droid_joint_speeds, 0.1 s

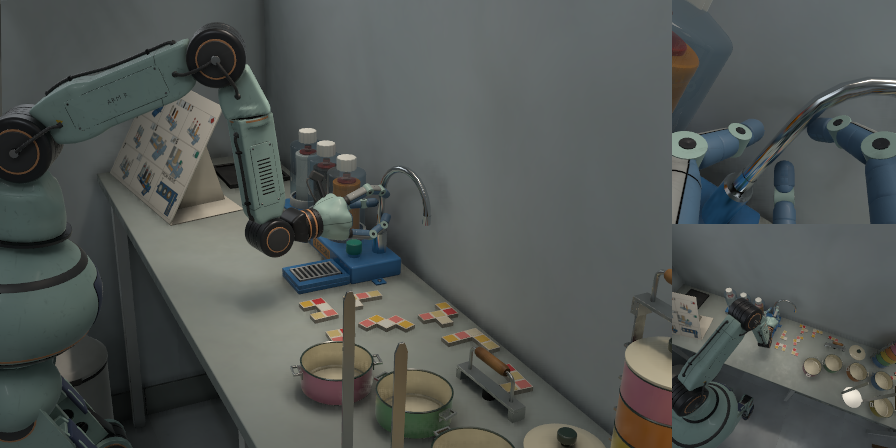R joints 18 54 112 153 86 -92, 630 -104 144, 99 15 3, 14 -98 12, 39, tips 0 -27 147, 25 15 147, -22 13 146. Torso joints 287. Base. Camera -85 -1532 777, 37 85 -39, 92 -39 1

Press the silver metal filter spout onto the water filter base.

[0.00, 0.00, 0.00, 0.00, 0.00, 0.00, 0.73, 0.000, 0.000, 0.000, 0.000, 0.000, 0.000, 0.000, 0.000, 0.000, 0.000, 0.000, 0.000, 0.00]
